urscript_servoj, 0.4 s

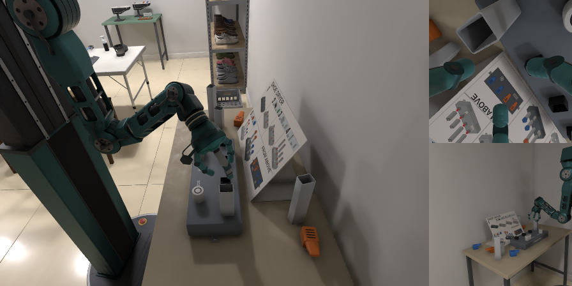R joints -11 -2 128 -38 -85 -121, 453 -7 196, 35 0 -94, -57 79 -21, 61, tips 0 -38 152, 34 19 152, -33 19 152. Torso joints 740. Base. Camera 553 -496 689, -19 76 -62, 98 20 -6
servoj([-0.1892, -0.0355, 2.2320, -0.6695, -1.4811, -2.1193])
rq_move(151)
set_thumb([0.000, -0.038, 0.152])
set_index([0.034, 0.019, 0.152])
set_middle([-0.033, 0.019, 0.152])
set_torso([0.740])
set_base([0.000, 0.000, 0.0000])

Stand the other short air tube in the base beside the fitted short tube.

servoj([-0.5249, -0.0801, 2.2237, -0.8113, -1.5691, -1.7874])
rq_move(150)
set_thumb([0.000, -0.039, 0.152])
